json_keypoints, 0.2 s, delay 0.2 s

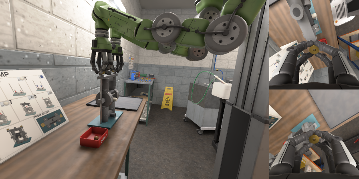R 575 -151 277, -1 0 -100, -58 -81 0, 2, tips 19 -9 145, 18 9 145, -18 9 145, -18 -7 145. L 582 38 277, 0 0 -100, -90 43 0, 0, tips 19 7 145, 18 -9 145, -18 -9 145, -18 10 145. Base. Camera 334 649 318, 14 -97 -18, -99 -15 6
{"right": {"points": [575.5, -151.5, 396.5, 581.3, -142.2, 276.5, 568.4, -160.1, 276.5], "thumb": [19.2, -8.8, 145.2], "index": [18.4, 9.2, 145.0], "middle": [-18.4, 9.0, 145.3], "ring": [-18.4, -7.2, 145.2]}, "left": {"points": [581.8, 38.3, 397.4, 572.8, 42.5, 277.4, 590.8, 33.9, 277.4], "thumb": [19.3, 7.0, 145.2], "index": [18.4, -8.5, 145.5], "middle": [-18.4, -8.7, 144.6], "ring": [-18.4, 10.0, 145.5]}, "base": [0.0, 0.0, 0.000]}

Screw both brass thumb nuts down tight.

{"right": {"points": [574.7, -152.2, 397.6, 584.4, -151.5, 277.5, 564.4, -152.1, 277.6], "thumb": [18.9, -2.8, 142.6], "index": [18.4, 0.2, 141.2], "middle": [-18.4, -0.1, 141.4], "ring": [-18.4, 2.3, 140.8]}, "left": {"points": [581.2, 37.7, 398.4, 579.8, 48.0, 278.5, 583.8, 28.0, 278.4], "thumb": [18.8, 1.1, 142.5], "index": [18.4, 1.4, 140.8], "middle": [-18.4, -0.9, 141.2], "ring": [-18.4, 0.7, 141.6]}, "base": [-0.1, 0.0, 0.000]}
